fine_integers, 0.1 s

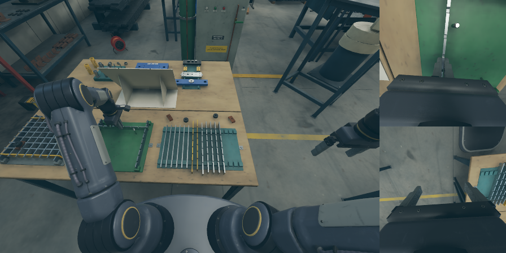R 294 -488 259, 0 0 -100, 0 100 0, 110. L 535 409 51, 0 0 -100, -100 0 0, 5. Base. Camera 47 2 722, 60 2 -80, 3 -100 0
29368,-48774,25910,3,-31397,-9,11000,53523,40888,5141,22184,-22231,-7,485,0,0,0

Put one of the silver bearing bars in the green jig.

29383,-48780,25904,3,-31392,-5,11000,53509,40879,4168,22192,-22258,3,0,6,-6,-3
